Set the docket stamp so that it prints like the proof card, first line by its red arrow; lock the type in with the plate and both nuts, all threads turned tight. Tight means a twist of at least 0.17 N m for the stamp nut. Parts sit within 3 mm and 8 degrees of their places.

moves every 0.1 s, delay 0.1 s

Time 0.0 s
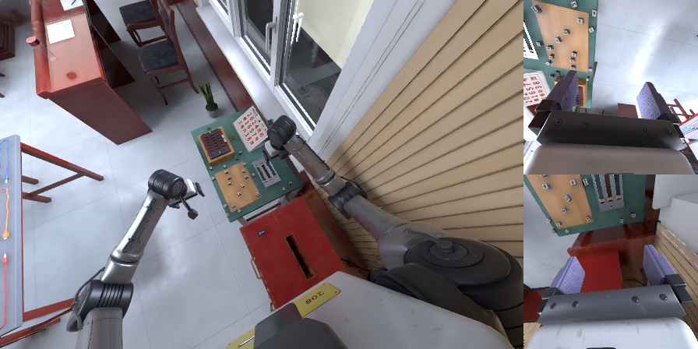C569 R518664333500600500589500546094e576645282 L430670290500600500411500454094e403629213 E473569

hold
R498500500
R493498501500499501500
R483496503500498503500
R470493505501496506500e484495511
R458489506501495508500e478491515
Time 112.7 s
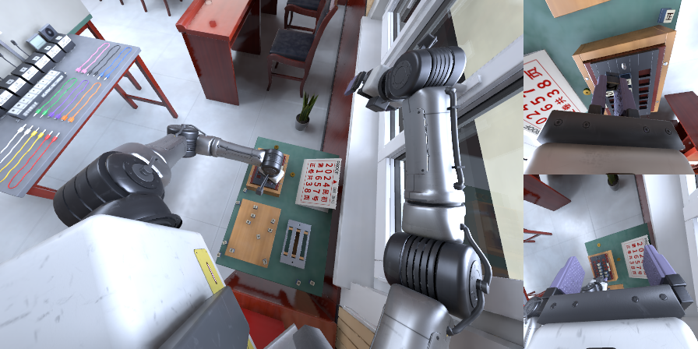C569 R571596340505582557591519464094e566583236 L510693318500600499418500557016e429636330 E557568

L515498533501474500500
L509504520501485500500
L504512508500494499500
L501516502500498499500
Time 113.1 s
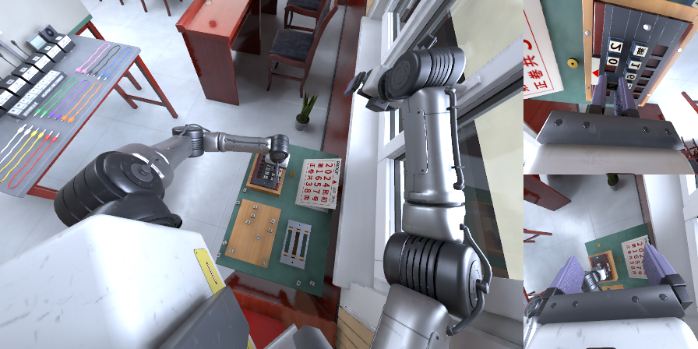C569 R571596340505582557591519464094e566583236 L516693330500600500404500528016e434637330 E557568

L500515500
L499510500
L500505499
hold
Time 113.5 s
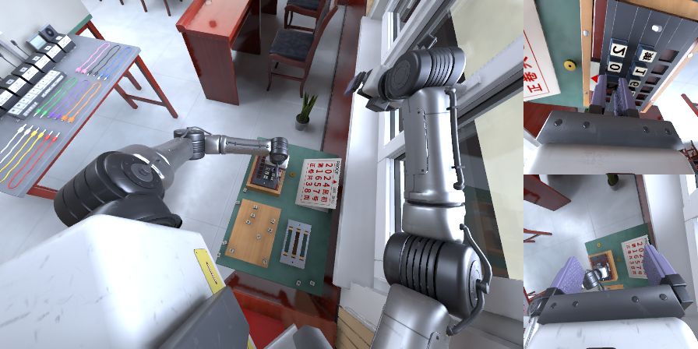C569 R571596340505582557591519464094e566583236 L516698331501600500404501527016e435638329 E557568

hold
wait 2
L500500500497500499500
L500501499493500497500
L500503500492500497500
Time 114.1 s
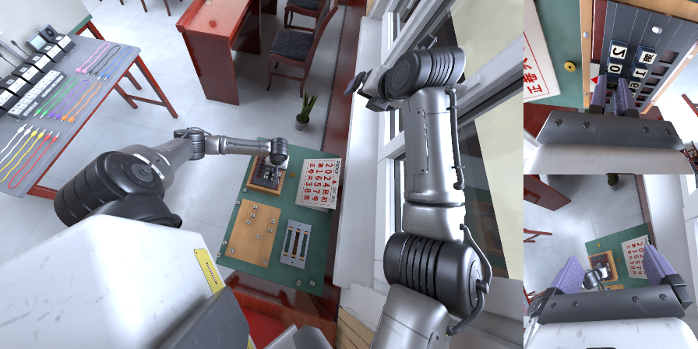C569 R571596340505582557591519464094e566583236 L516698330501600498404501527016e435639328 E557568

L500503500495500498500
L500503501
L499502503
L498501504502500501500
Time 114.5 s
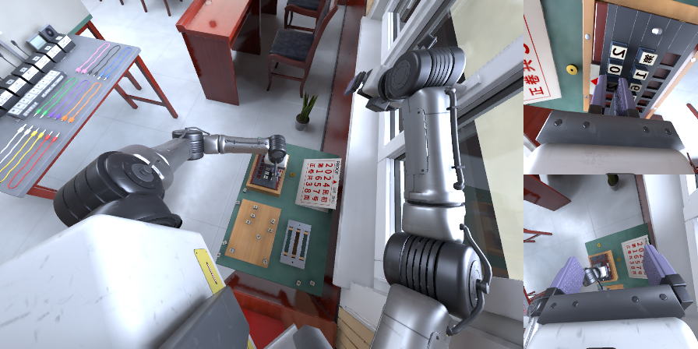C569 R571596340505582557591519464094e566583236 L516699330504599491404506527016e434639328 E557568

L498501503505500502500
L499502501506500503500
L500503500506500503500
L500503499506500502500
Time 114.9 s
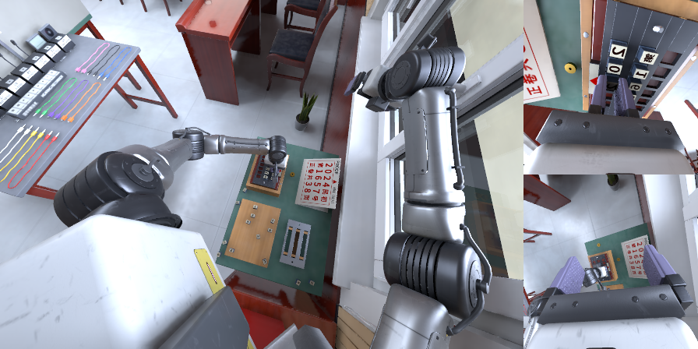C569 R571596340505582557591519464094e566583236 L516700331502600495404503527016e434639328 E557568

L500503499
L500503499
L500502500
hold
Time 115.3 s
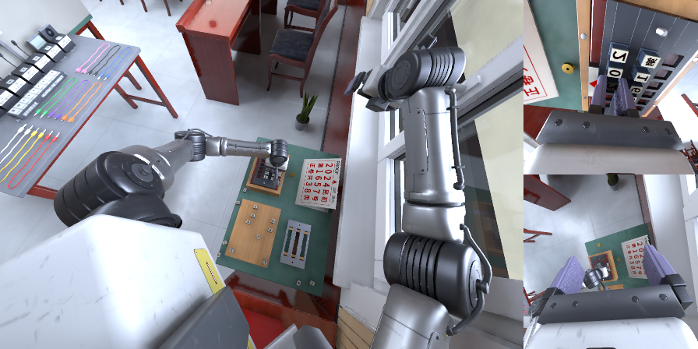C569 R571596340505582557591519464094e566583236 L516701330500600500404500527016e435639327 E557568

hold
L500501500500500500510
L500501500500500500508
hold
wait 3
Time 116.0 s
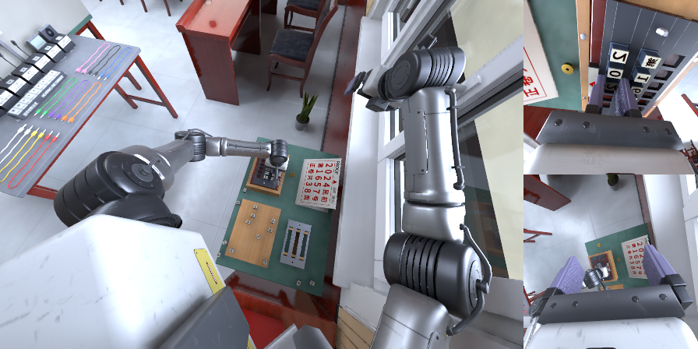C569 R571596340505582557591519464094e566583236 L516701330500600500404500527024e435640327 E557568

hold
hold
L500492498500502500500
L499484495500505500504
L499479484500515500500
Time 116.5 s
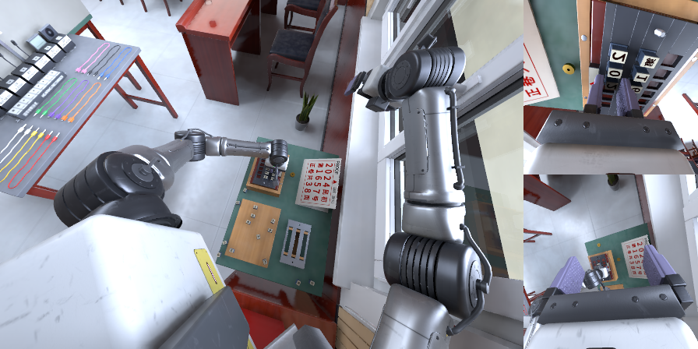C569 R571596340505582557591519464094e566583236 L516699330500600500404500529024e435639328 E557568

L498481469500526501500
L497492452500540501500
L495504441500551500500e506500501
L494511436499556500500
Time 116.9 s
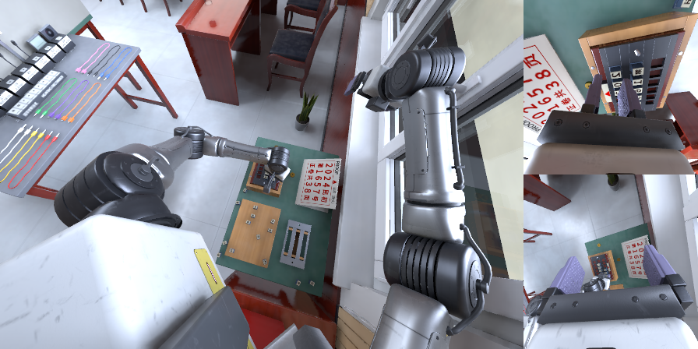C569 R571596340505582557591519464094e566583236 L515694315500600501425499567028e435638329 E557568

L495512434499557500500
L496512434500557500500
L496514436500555500500
L495521445500548501500
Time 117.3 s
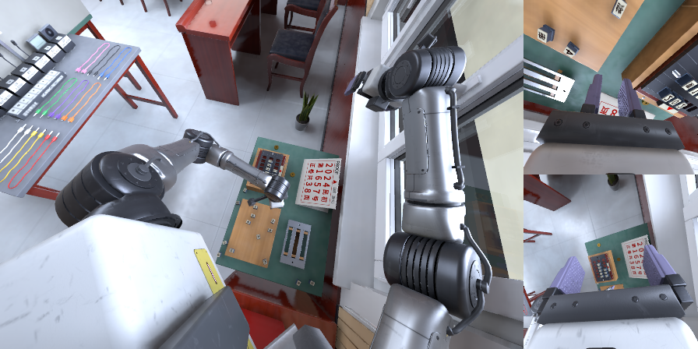C569 R571596340505582557591519464094e566583236 L512699288500600501498499600028e440640327 E557568

L496527456499538500500
L498525473499524500500
L499518488500511500500
L500509497500503500500
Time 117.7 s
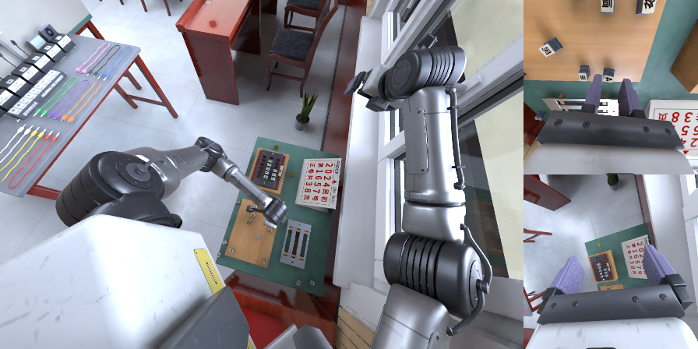C569 R571596340505582557591519464094e566583236 L511709272500600500544500590028e447645322 E557568

hold
hold
L500500500500500500500
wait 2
L500503501
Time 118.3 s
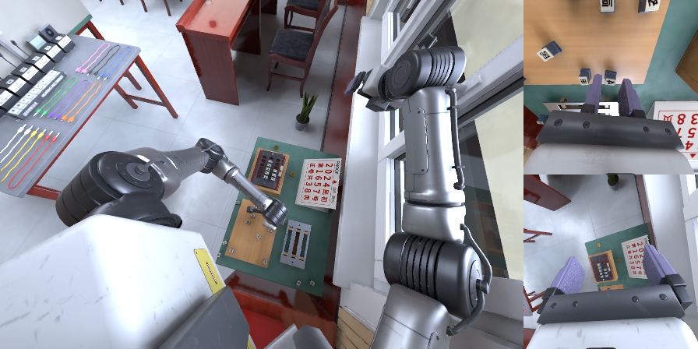C569 R571596340505582557591519464094e566583236 L511710272500600500545500589028e448645320 E557568

L499507501500501500500
L499511501
L499513500500501500500
L500512500
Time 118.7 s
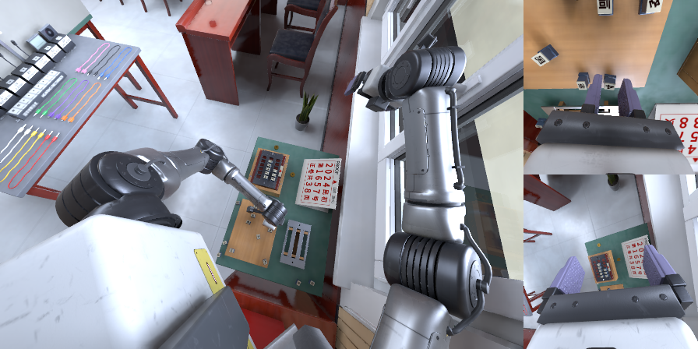C569 R571596340505582557591519464094e566583236 L511713272500600500546500589028e448646320 E557568

L500509500
L500505500
hold
hold
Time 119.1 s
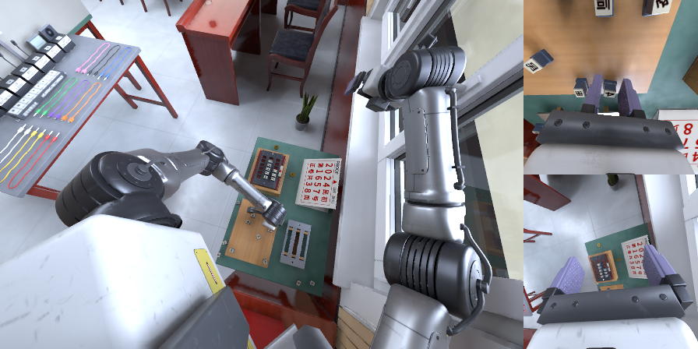C569 R571596340505582557591519464094e566583236 L511717272500600500546500589028e448647319 E557568

L500500500500500500479
hold
hold
hold
hold
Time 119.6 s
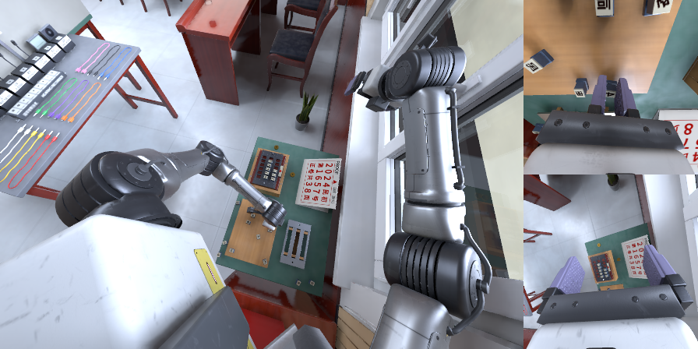C569 R571596340505582557591519464094e566583236 L511717272500600500546500589017e448647319 E557568

hold
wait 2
L500493501
L500487502500501500500
L501484509500506500500
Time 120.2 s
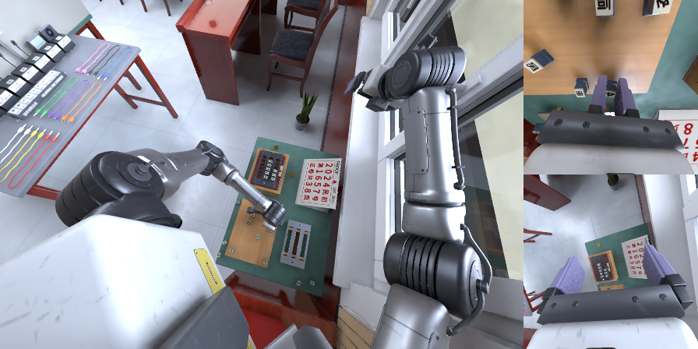C569 R571596340505582557591519464094e566583236 L511716272500600500546500589016e448647319 E557568

L502485518500511500500e503484519
L504483533500519500500
L505480545500527500500
L505478553500532500500
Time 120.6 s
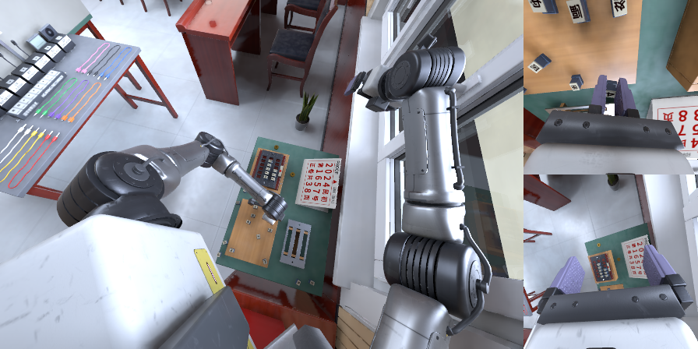C569 R571596340505582557591519464094e566583236 L512709279500600500559500580016e448640326 E557568

L505477555500534500500
L506477556500535500500
L506477557500535501500
L506477557500535501500
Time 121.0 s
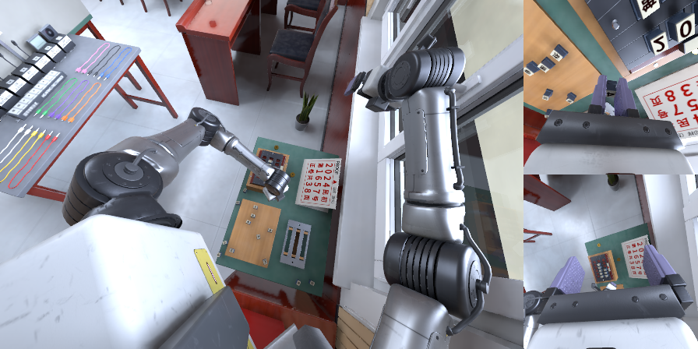C569 R571596340505582557591519464094e566583236 L514700302501600500590499544016e447625340 E557568

L506476557500534500500
L505478553500533500500
L504481548500530500500
L503490536500523500500
